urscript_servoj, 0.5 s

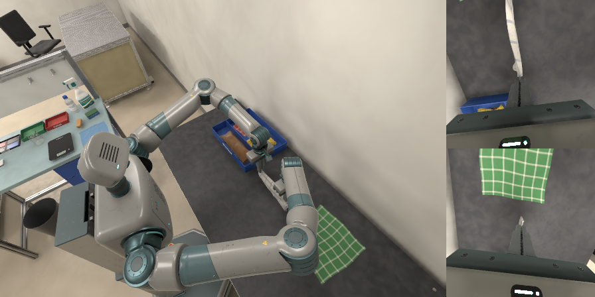R joints 100 22 -111 91 99 -73 -34, 645 -86 148, 1 0 -100, -98 -18 -1, 2. L joints 100 27 -111 100 96 -73 -9, 609 111 142, 0 0 -100, -98 -17 0, 2. Torso joints 749. Base. Camera 320 -497 1150, 12 63 -77, 93 -35 -13
servoj([1.7407, 0.3778, -1.9290, 1.5798, 1.7222, -1.2719, -0.5986]) # right
rq_move(250) # right
servoj([1.7408, 0.4654, -1.9300, 1.7381, 1.6698, -1.2664, -0.1647]) # left
rq_move(250) # left
set_torso([0.749])
set_base([0.000, 0.000, 0.0000])

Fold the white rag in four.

servoj([1.7169, 0.3466, -1.9520, 1.5830, 1.6907, -1.2256, -0.5586]) # right
rq_move(255) # right
servoj([1.7155, 0.4970, -1.9555, 1.7678, 1.6134, -1.2333, -0.1522]) # left
rq_move(255) # left
set_torso([0.751])
set_base([0.000, 0.000, 0.0001])
